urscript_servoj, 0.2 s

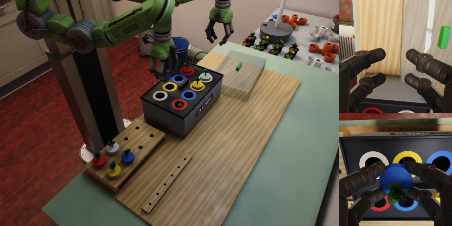R joints -25 -15 77 56 104 165 39, 454 -30 199, 0 -1 -100, 0 100 -1, 23, tips 19 -19 146, 18 20 146, -18 21 147, -18 -20 146. L joints 15 -11 83 40 120 148 -71, 502 312 199, 0 0 -100, 100 8 0, 25, tips 19 20 146, 18 -20 146, -18 -21 146, -18 21 146. Torso joints 813. Base. Camera 934 -642 774, -43 56 -71, 82 58 -3
servoj([-0.4284, -0.2565, 1.3363, 0.9821, 1.8127, 2.8841, 0.6758]) # right
rq_move(208) # right
set_thumb([0.019, -0.019, 0.146]) # right
set_index([0.018, 0.020, 0.146]) # right
set_middle([-0.018, 0.021, 0.147]) # right
set_ring([-0.018, -0.020, 0.146]) # right
servoj([0.2634, -0.1876, 1.4481, 0.7054, 2.0893, 2.5833, -1.2324]) # left
rq_move(205) # left
set_thumb([0.019, 0.020, 0.146]) # left
set_index([0.018, -0.020, 0.146]) # left
set_middle([-0.018, -0.021, 0.146]) # left
set_ring([-0.018, 0.021, 0.146]) # left
set_torso([0.813])
set_base([0.000, 0.000, 0.0000])

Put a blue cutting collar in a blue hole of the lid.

servoj([-0.5392, -0.0755, 1.1539, 0.9872, 1.8304, 2.8740, 0.8000]) # right
rq_move(238) # right
set_thumb([0.018, -0.011, 0.143]) # right
set_index([0.018, 0.007, 0.142]) # right
set_middle([-0.018, 0.007, 0.142]) # right
set_ring([-0.018, -0.007, 0.142]) # right
servoj([0.2644, -0.1881, 1.4487, 0.7052, 2.0900, 2.5840, -1.2334]) # left
set_index([0.018, -0.021, 0.146]) # left
set_base([0.000, 0.000, 0.0004])
